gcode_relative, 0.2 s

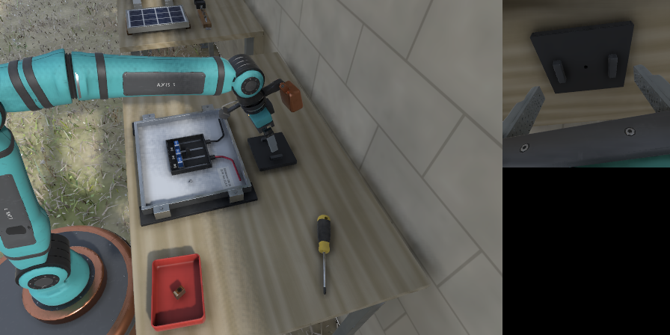R 764 -186 73, 29 -9 -95, 23 97 -3, 110. Camera 293 -721 734, 41 52 -75, 80 -60 3

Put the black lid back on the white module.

G91 G1 X8.6 Y-3.7 Z-1.8 A0.6 B-0.2 C-2.7 S110.0
